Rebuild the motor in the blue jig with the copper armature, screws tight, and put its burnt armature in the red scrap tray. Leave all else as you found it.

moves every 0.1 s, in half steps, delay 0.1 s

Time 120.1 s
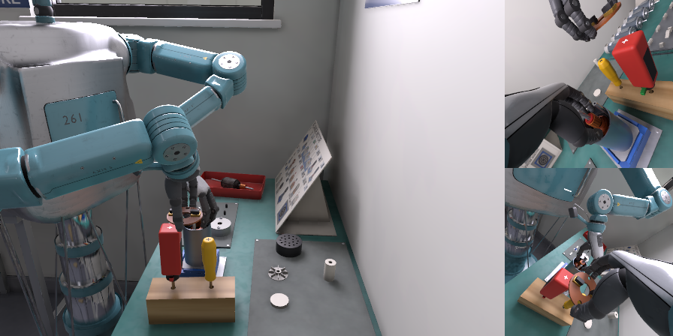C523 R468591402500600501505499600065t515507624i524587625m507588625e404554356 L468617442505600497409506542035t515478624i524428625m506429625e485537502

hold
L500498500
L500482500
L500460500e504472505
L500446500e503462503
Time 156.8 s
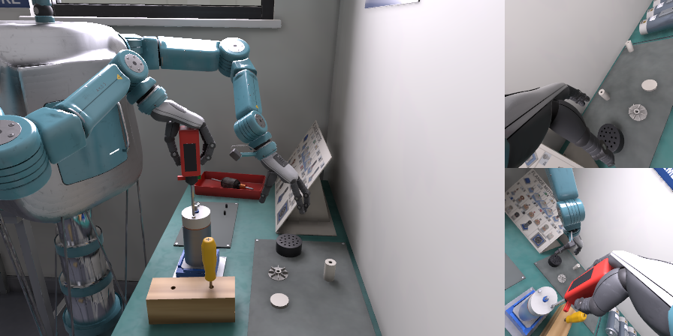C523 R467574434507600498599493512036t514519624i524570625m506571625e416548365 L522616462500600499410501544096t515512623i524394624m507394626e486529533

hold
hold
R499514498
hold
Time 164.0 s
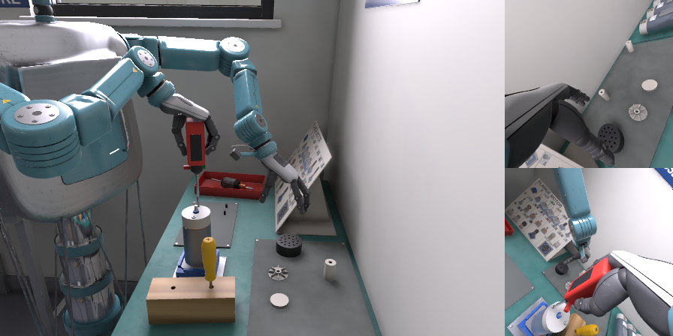C523 R468573448506600501599494512036t513519624i524570625m506571625e424545375 L522616462500600500410501544096t515512623i524394624m507394626e486529534

R499514498
hold
hold
hold
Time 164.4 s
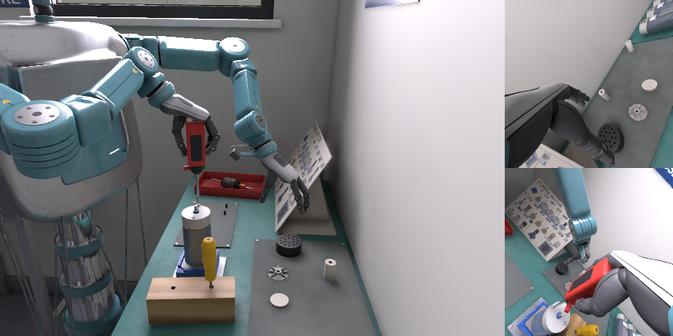C523 R469574448506600501599494513036t513519624i524569625m506571625e424545375 L522616462500600500410500544096t515512623i524394624m507394626e486529534

hold
hold
hold
hold
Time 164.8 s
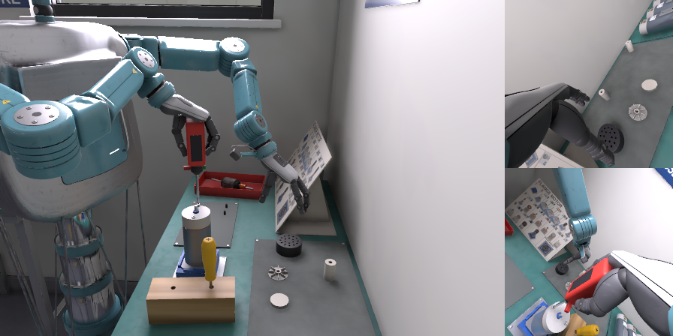C523 R468574448506600501599494513036t513519624i524569625m506571625e424545375 L522616462500600500410501544096t515512623i524394624m507394626e486529534

hold
R499514498
Rt504531491i498487497
hold
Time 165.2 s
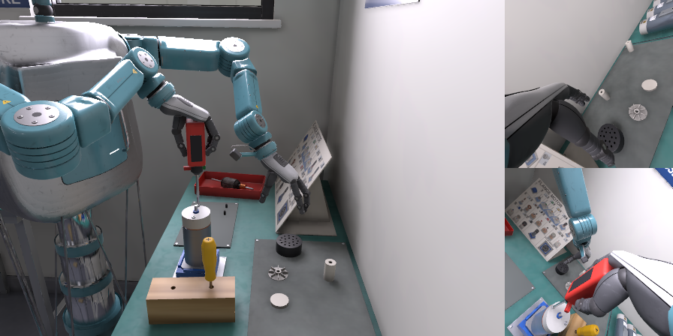C523 R468574448506600501599493513036t513519624i524569625m506571625e423545375 L522616462500600500410501544096t515512623i524394624m507394626e486529534

hold
R500514500
hold
hold
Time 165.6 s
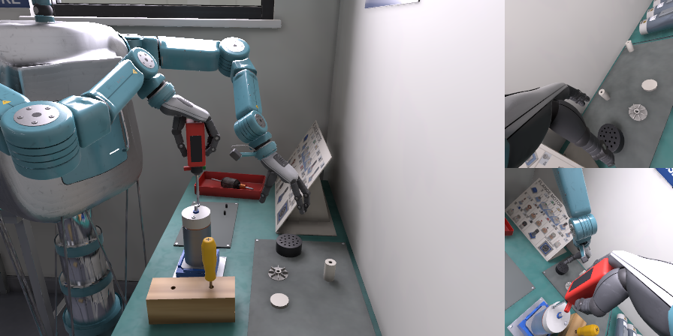C523 R469574448506600501599494513036t513519624i523570625m506571625e423545375 L522616462500600500410501544096t515512623i524394624m507394626e486529534

R499514498
hold
hold
hold
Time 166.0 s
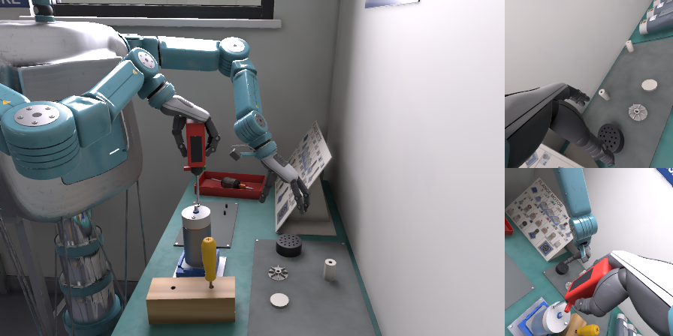C523 R469574448506600501599494513036t513519624i523570625m506571625e423545375 L522616462500600500410501544096t515512623i524394624m507394626e486529534

R499514498500502500500
hold
hold
hold
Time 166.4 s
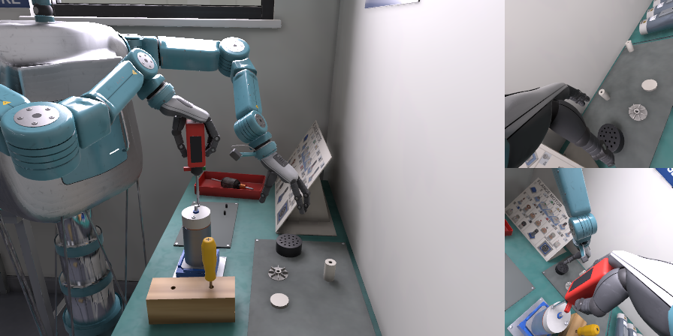C523 R468574448507600501599493512036t513519624i523570625m506571625e423546375 L522616462500600500410501544096t515512623i524394624m507394626e486529534

R500514500
hold
hold
R499514498
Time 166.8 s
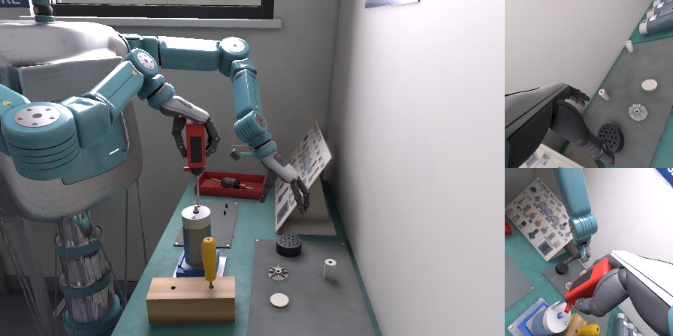C523 R468575448507600501599493512036t513519624i523570625m506571625e423546375 L522616462500600500410501544096t515512623i524394624m507394626e486529534

Rt506531491m500486496
hold
hold
hold
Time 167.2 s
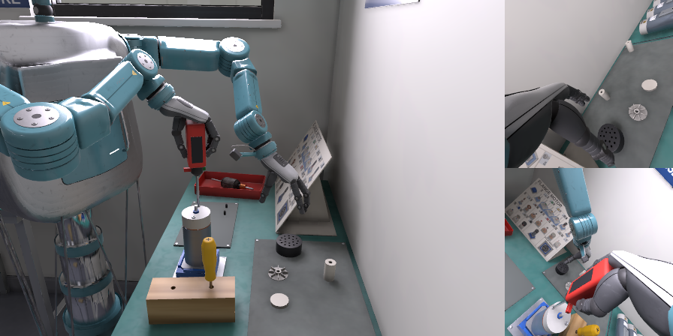C523 R468575448507600501599493512036t510520624i524569625m507572625e423546375 L522616462500600500410501544096t515512623i524394624m507394626e486529534

Rt510531491m499484495
hold
R501516497t515530492m498482494
hold
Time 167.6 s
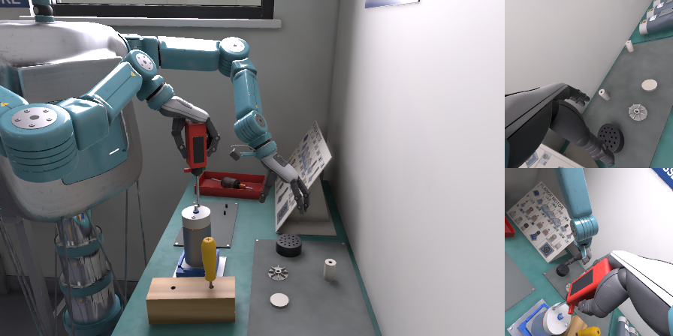C523 R468575449508600502599492515036t507520623i524569625m508573626e423546375 L522616462500600500410501544096t515512623i524394624m507394626e486529534

Rt516531491
R500514496
Rt517531491m497482494
hold
Rt518531491
R500516496
Rt519532491
hold
Rt520532490i497487496
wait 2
R498512496499492503500t521532490
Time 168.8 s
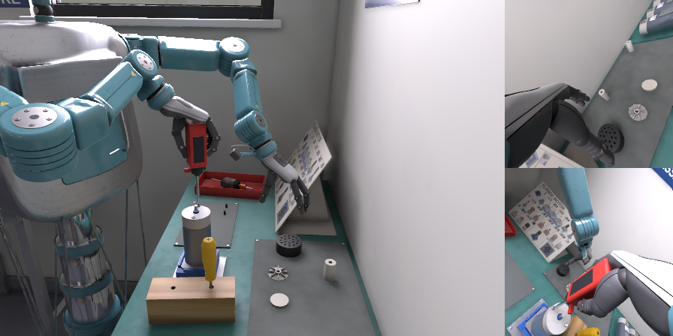C523 R468575449508600501598492516036t508520623i524569625m507573625e423546375 L522616462500600499410501544096t515512623i524394624m507394626e486529534

R498510496499474503500
R498508496499458503500
R497506499499448503500
R497504499501456502500m499485495
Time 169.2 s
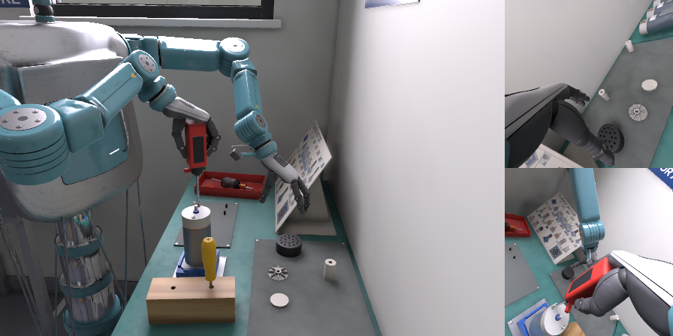C523 R468575448506600502593493536036t515519624i523570625m506571625e420545370 L522616462500600500410500544096t515512623i524394624m507394626e486529533

R498502501503472501500
R498502501503486501500t505532490m500489496
hold
Rt501532490
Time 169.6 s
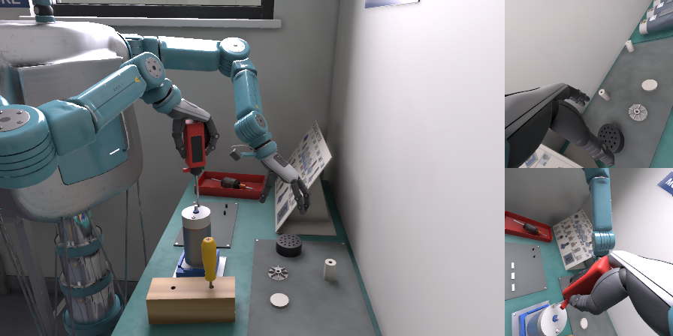C523 R468575448505600504582494558035t524519624i522570625m506568624e418545367 L522616462500600500410500544096t515512623i524394624m507394626e486529534

hold
Rt499532490
Li499500500m499507500
Rt498532490 Li496500500m498530495
Li493500500m499554475
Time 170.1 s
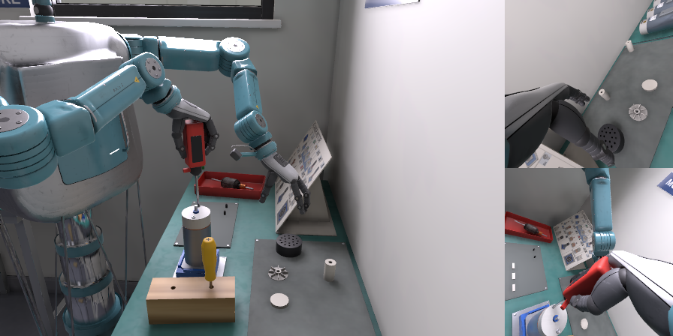C523 R468575448505600504582494557036t522519624i522570625m506568624e418545367 L522616462500600500410500544096t515512623i524394624m506395626e486529534

Rt498532490 Li493500500m500552458
Lm500532456
Rt497532490i500486496 Lm500511476
Lm501502489
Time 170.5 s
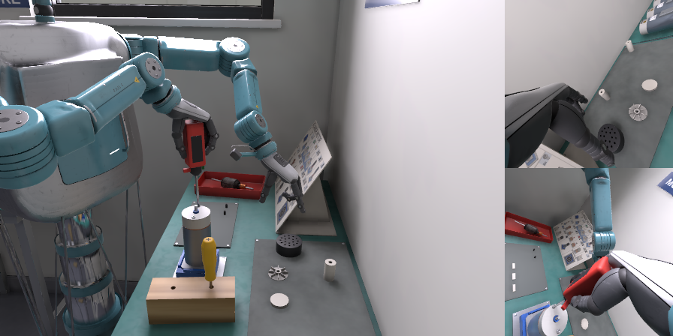C523 R468575448505600504582494557036t521519624i522570625m506569625e418545367 L522616462500600500410500544073t515512623i517395624m505454587e486529534

Rt496531490 Li499498499m501500495
R500500500 Lt500497501i499504501
R501484497499504503500 Lt500492501i499509501
R500466496499506503500 Lt500489501i500512500
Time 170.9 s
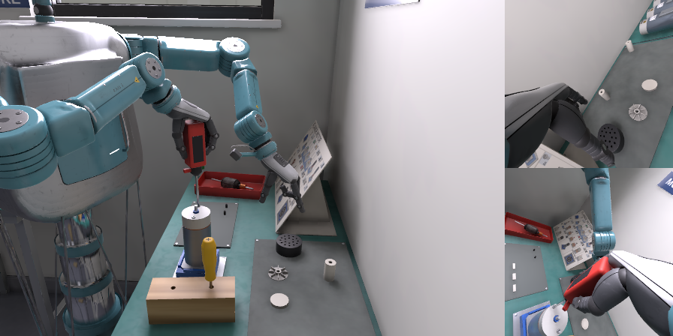C523 R468575448505600504582494557036t518519624i523570625m506570625e418545367 L522616462500600500410500544070t515512623i515398625m506456575e486529534

R498454486498496501500 Lt500488500
R493456473500484500500 Lt500490498
R488472457500474500500t500531491 Lt500489492i500505491
R487488449500466500500 Lt500487483i500511483
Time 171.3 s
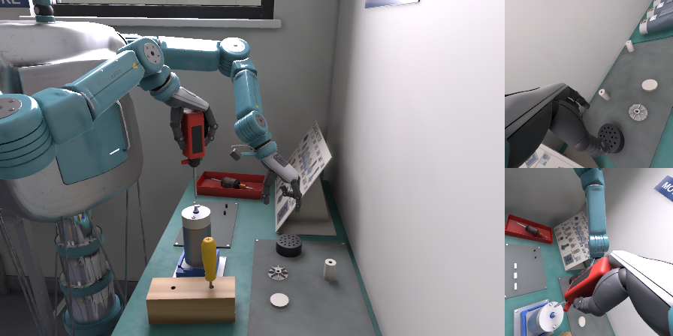C523 R467567445503600503580495560036t516519624i523570625m506570625e418540365 L522616462500600499410500544050t515498624i515410625m506456574e486529534

R487496445500464500500 Lt501490485i501511484
R485498445500464500500 Lt501490489i501509490
R486498447500466500500 Lt500498499i500499501
R486498447501466502500 Lt500492498i501506498m500500498
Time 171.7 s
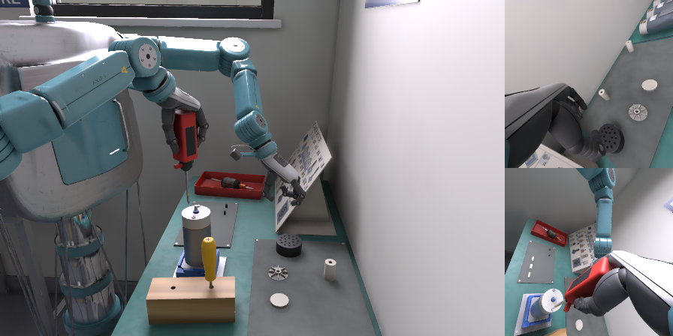C523 R464566434503600504562495578036t515519624i523570625m506571625e410541356 L522616462500600499410500544029t516484608i516423608m506456574e486529534

R486500447501464502500 Lt500496499i500504499m500501500
R486504447498464501500t500531491 L499502498t500496498i501506496m500500499
R487512449498464501500 L497516482t500501500i500501500m500500501
R486522452500464500500e482508488 L495534463501498502500t500501499i500503499
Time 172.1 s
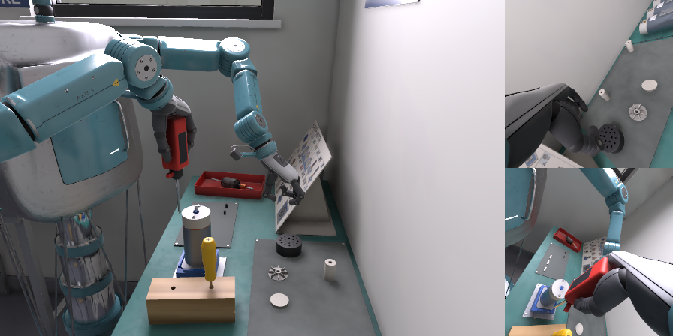C523 R461566422501600505540495592036t515519624i523570625m506571625e404542351 L522616462500600499410500544021t516478606i517428607m506457574e486529533

R487540454500466500500e481516491 L493554444t500494498i501508498m500500498
R488558457500466500500e483524496 L492568430t501500500i500500501m500500501
R489578465500468500500e486534502 L492574431t500500501m500500501
R491592473500474500500e487538506 L493576442
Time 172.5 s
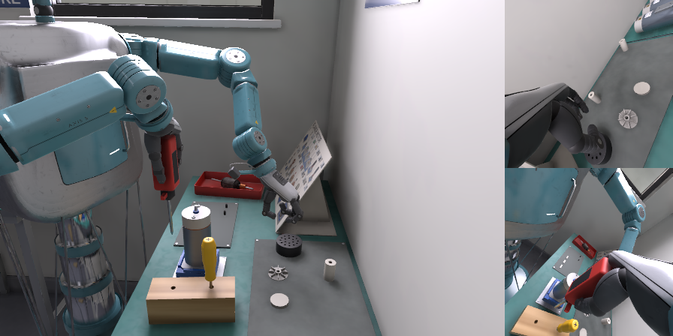C523 R458575412500600505514495599036t514519624i523570625m506571625e400546349 L521627451499600500410499543016t517475605i518434606m506456573e487537521

R492592482498482501500 L494574461i500498500
R495580489498490501500 L497570477
R497560497 L498556490e483540470
R500540500499498498500 L499540498e489526479
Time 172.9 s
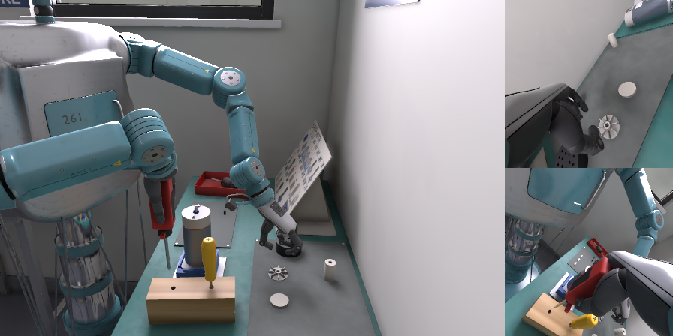C523 R456594408498600505500495600036t514519624i523570625m506571625e397554351 L520643441499600500410499543020t516478607i517429608m506456574e483550508

R500518500 L501520502
L500508500
hold
hold
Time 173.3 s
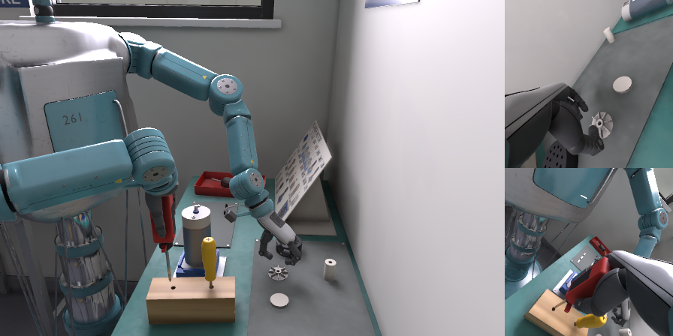C523 R456600408499600505499495600036t514519624i523570625m506571625e396556352 L520648441499600500410499543020t516478607i517429608m506456574e481553505

R500498500
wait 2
R507508501499496503500 L503514501
R513518501500494504500 L503526501501502497500
R511524500502494504500 L502532499
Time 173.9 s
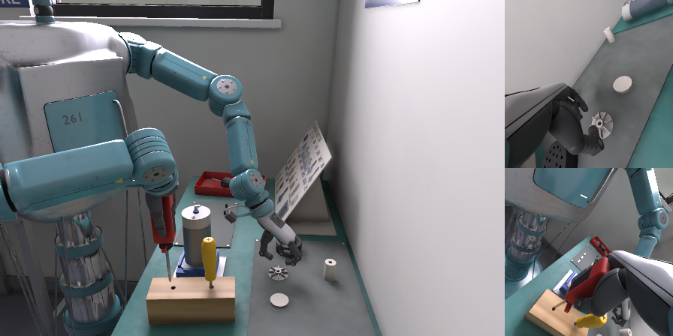C523 R457600408498600505498495600036t514519624i523570625m506571625e397556352 L520649441499600500410500543020t516478607i517429608m506456574e481554505

R504526500 L499530498
R500528500 L499526498
R500532500 L500520500
R500544500 L500512500
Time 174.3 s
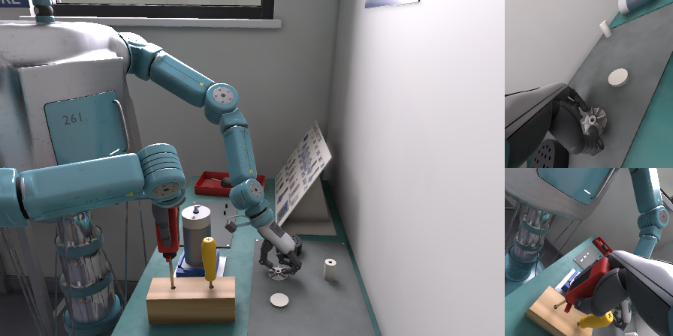C523 R458606408496600506495494600036t514519624i523570625m506571625e399559355 L520656441500600500410500544020t516478607i517429608m506456574e478559502

R500554500
R500546500
R500532500
R500520500
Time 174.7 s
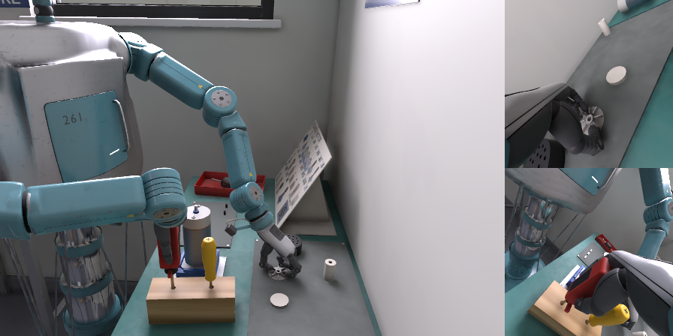C523 R458617408496600506495494600036t513519624i523570625m506571625e399563357 L520657441500600500410500544020t516478607i517429608m506456574e477560502

R500514500
hold
hold
hold
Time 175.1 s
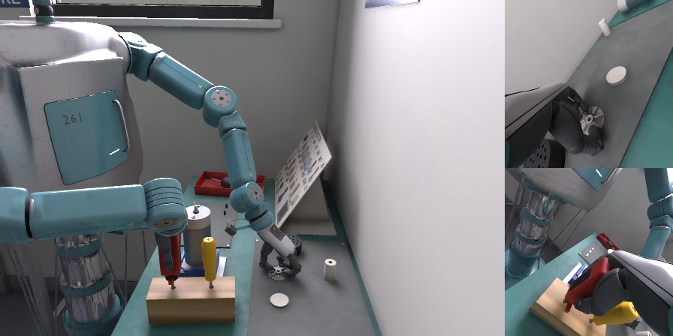C523 R458620408497600506495494600036t513519624i523570625m506571625e399565358 L520657441501600500410500544020t516478607i517429608m506456574e477560502

R499500498t501516497i500493499m500493498 Lt501495500i500505500
Rt501500500i500499500m500499500
Rt500499500i500501500m500501500 Li501505500
Rt500499500i500502500m500501500 Li500505500
Rt499499500i500502500m500502500 Lt500498500i501505500
